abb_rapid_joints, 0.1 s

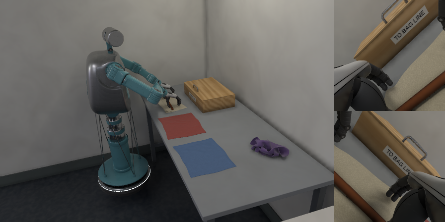R joints 62 31 -90 108 11 -77 87, 488 -88 20, 12 0 -99, 99 2 12, 60, tips 15 9 124, 21 84 125, 4 84 125. L joints 58 32 -85 108 9 -77 84, 497 104 24, 13 0 -99, -99 -2 -13, 60, tips 15 -9 125, 21 -84 126, 4 -84 125. Torso joints 312. Base. Camera -16 -2028 963, 20 87 -44, 96 -26 -8
T_ROB_R: MoveAbsJ [61.6,30.8,-89.9,107.9,10.8,-76.5,87.0], vmax, fine, tool0;
T_ROB_R: g_MoveTo 59.8;
T_ROB_R: Set_thumb [15.3,9.4,124.0];
T_ROB_R: Set_index [21.3,84.0,125.3];
T_ROB_R: Set_middle [4.1,84.4,125.0];
T_ROB_L: MoveAbsJ [58.2,32.4,-84.6,108.0,9.5,-77.2,83.8], vmax, fine, tool0;
T_ROB_L: g_MoveTo 59.8;
T_ROB_L: Set_thumb [15.0,-9.4,124.6];
T_ROB_L: Set_index [21.2,-84.3,125.6];
T_ROB_L: Set_middle [4.1,-84.1,125.0];
Set_torso [311.7];
Set_base [0.0,0.0,0.0];

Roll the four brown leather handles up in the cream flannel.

T_ROB_R: MoveAbsJ [61.6,30.8,-89.9,107.4,10.6,-76.1,86.9], vmax, fine, tool0;
T_ROB_R: g_MoveTo 58.5;
T_ROB_R: Set_thumb [15.3,10.8,124.1];
T_ROB_R: Set_index [21.3,84.2,125.3];
T_ROB_R: Set_middle [4.2,84.5,125.0];
T_ROB_L: MoveAbsJ [58.3,32.2,-84.5,107.5,9.6,-76.8,83.6], vmax, fine, tool0;
T_ROB_L: g_MoveTo 59.6;
T_ROB_L: Set_thumb [15.1,-9.5,124.6];
T_ROB_L: Set_index [21.2,-84.5,125.6];
T_ROB_L: Set_middle [4.1,-84.0,125.0];
Set_base [0.1,-0.2,0.0];
